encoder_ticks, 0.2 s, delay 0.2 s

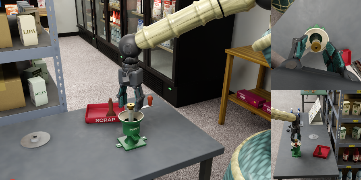R joints 149 15 35 102 -32 -62 107, 695 -52 185, 1 1 -100, 91 42 1, 60. Torso joints 440. Camera -78 490 664, 74 -54 -41, -59 -80 -1
3748,2219,2447,3211,1684,1343,3270,60,440

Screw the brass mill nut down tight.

3750,2219,2446,3210,1686,1341,3271,60,440
